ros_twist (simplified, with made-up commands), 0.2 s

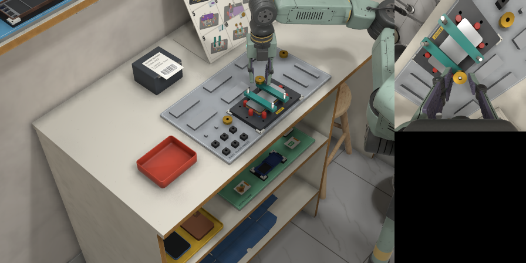R 670 -36 931, 0 0 -100, 71 70 0, 35. Base. Camera -127 984 2080, 50 -46 -73, -72 -69 -5

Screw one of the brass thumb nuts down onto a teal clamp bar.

twist: {linear: {x: 0.000, y: 0.000, z: 0.003}, angular: {x: 0.00, y: 0.00, z: 2.23}}
gripper: {position: 0.035}
cmd_vel: {linear: {x: 0.000, y: 0.000}, angular: {z: 0.00}}
